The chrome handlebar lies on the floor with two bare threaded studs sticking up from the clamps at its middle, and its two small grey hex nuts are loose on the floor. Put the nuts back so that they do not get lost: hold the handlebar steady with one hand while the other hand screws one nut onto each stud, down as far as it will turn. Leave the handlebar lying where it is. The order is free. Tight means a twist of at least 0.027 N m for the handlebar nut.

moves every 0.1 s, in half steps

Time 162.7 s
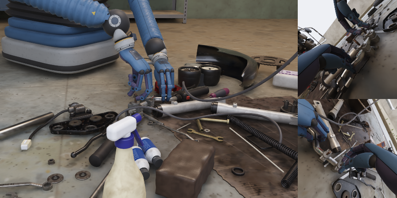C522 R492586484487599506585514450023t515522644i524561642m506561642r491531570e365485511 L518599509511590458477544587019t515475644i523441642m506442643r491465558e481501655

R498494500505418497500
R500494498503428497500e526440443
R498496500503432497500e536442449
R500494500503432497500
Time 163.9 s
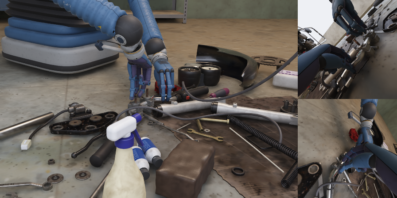C522 R492586484495600492535509593023t515522644i524561642m506561642r491531570e388470498 L518599509511590458477544587019t515475644i523441642m506442643r491465558e481501654

R498494500502380500500
R498494500502390500500e599488521
R500494498500434502500
hold
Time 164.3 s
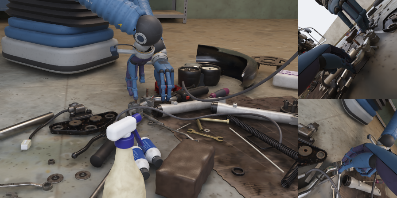C522 R492586483501600492474508596024t516522644i524561642m506561642r491531570e403467500 L518599509511590458477544587019t515475644i523441642m506442643r491465558e480501654

R498498500498496502500t498501500
L498496500
Rt498502500
R500496502t499500500i500498500m500497500
R500496502500502500500i500495500m500495500 L498496502
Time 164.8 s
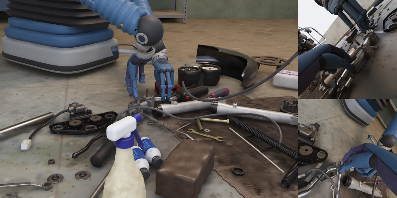C522 R492586483501600492474508596024t515521644i524560642m506560642r491531570e404467500 L518599509511590458477544587019t515475644i523441642m506442642r491465558e480501654

R500496502500506500500m500495500 Lt501478499
R498496500500512500500i500495500m500494500
R498496500500520500500i500495500m500495500
R500498500498534500500t500503500i500500499m500499499
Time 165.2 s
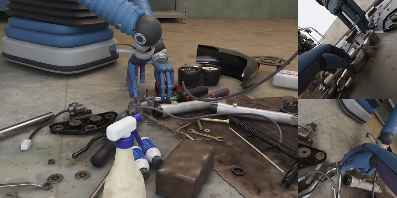C522 R492586483500600492482507598018t514521644i524554642m506553642r491531570e403467500 L518599509511590458477544587019t515475644i523441642m506442643r491465558e480501655

R502496502498554500500t501509501i499499499m500499498r500500498
R500496502496584501500t501512500i499498498m500498497r500500496e443514492
R500496500497606503500t501509500i499498499m500498499
R500496500498608500500t501508500i500498499m500498499r500501496
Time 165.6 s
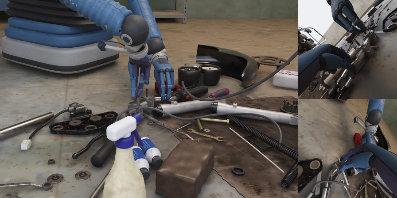C522 R492586483493599492538510592012t514526645i523552640m507553641r491531567e390469498 L518599509511590458477544587019t515475645i523441642m506442642r491465558e480501655

R500496500498602500500t501509500i500498500m499495498r500501496e426508492 L500496500
R500496498498592500500t502511500i500498499m499493497
R501496496496580499500t500508500i499498499m499492496r500501497
R499496496496574499500m500491496r500501497
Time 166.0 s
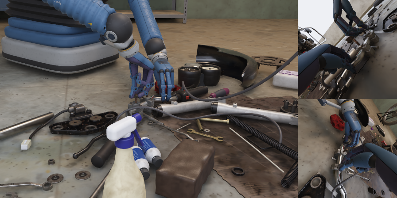C522 R492586484488599497587512547007t516530645i522549639m506555642r491533562e376470496 L518599509511590458477544587019t515475645i523441642m506442642r491465558e481501655

R498496498498570500500t499510499i500496500m500487495r500501497e467508507
R498496498498566500500t500510499r500501497
R498498498496566501500r500501498
R497498497496566501500r500502498
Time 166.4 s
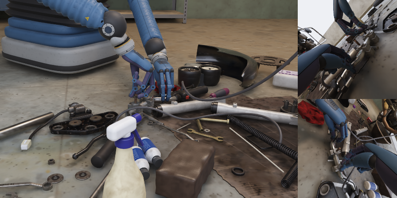C522 R492586484487599503599513499006t514530644i523546640m507556643r491534559e370471497 L518599509511590457477544587019t515475645i523441642m506442642r491465558e480501654

R495498497496568501500t502510500m498486494
R495498495497574503500t500508500
R494498493495580503500t500505500m499489495 Lt500477499i498514495m499513495
R492498494495590503500t500503500i499500500m499489495
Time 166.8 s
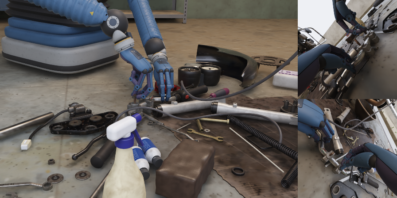C522 R493585485489599509585514449002t515534645i523546640m507555643r491536557e366481507 L517599509511590457478544587018t515475645i524441643m506442643r491465558e480501654

R490498492495604505500e515570579
R488500494495614505500t500506500e537566582 Lt500477498i498515494m500514494
R492500500493618506500t499508499m499488494e558562583 Lt500475498i497516494m500515493
R492500500494620508500t499509499i500499499m499487494e576554583 Lt500474497
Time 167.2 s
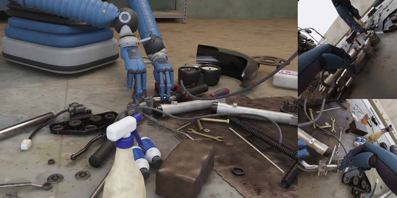C522 R492585483496599513522514403004t516533645i522547640m507556643r491536557e372494523 L517599509511590457478544587018t515475645i524441643m507442643r491465558e480501655

R492500502495622507500e590544580
R493498504495622507500e601530576
R493498504495620507500t501510499i500501501m499487494e606518569
R493500506495620507500e610508561 Lt501475498i498514494m499514494
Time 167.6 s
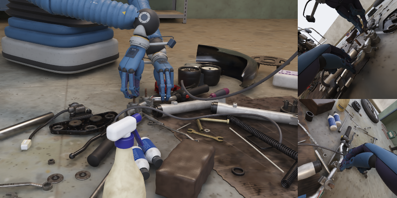C522 R492585483505599511439512422005t514530644i522545639m507556643r491536557e391501538 L517599509511590457478544587018t514475644i523441643m507442643r491465558e480501655

R493500506497622507500e612498553 Lt501476498m499513494
R495500507497622507500t503514499e610486543 L500498500t501478499
R496500509497620507500t502516499i500500501m500486494 Li498513495
R498502511499592504500
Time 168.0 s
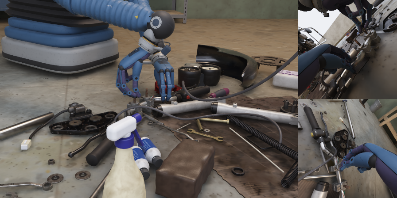C522 R492585482509600502400509498004t514530644i522544639m506554643r491536557e412500547 L518599509511590457478544587019t514475645i523441642m506442643r491465558e480501654

R498502511501546504500t503512500i501502502m499487494
Rt503511500i501502501 Lt502476499i498514495
R499502506500502502500t503511500m499488494 L496498501
Rt503513500 Lt503475498i498514494m499514493
